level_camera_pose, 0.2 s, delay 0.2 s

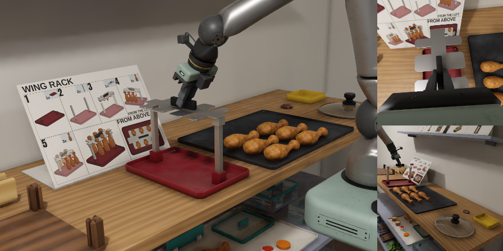R -22 303 1244, -36 86 35, 70 0 72, 14. Camera 514, -1 29 96, 100 3 0
R495576561464586535570500572014

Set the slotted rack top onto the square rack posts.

R495579561464586535570500572000
